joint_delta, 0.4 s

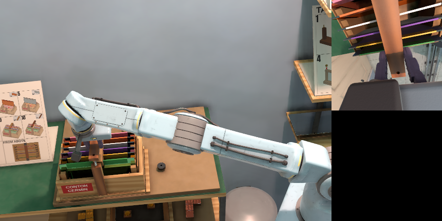R joints -23 69 -40 32 -2 96 34, 772 139 215, 11 -17 -98, -86 -52 0, 29. Torso joints 588. Base. Camera 40 873 1218, 39 -64 -66, -88 -46 -7

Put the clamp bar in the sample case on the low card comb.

R495500501514505481505472 B500500500
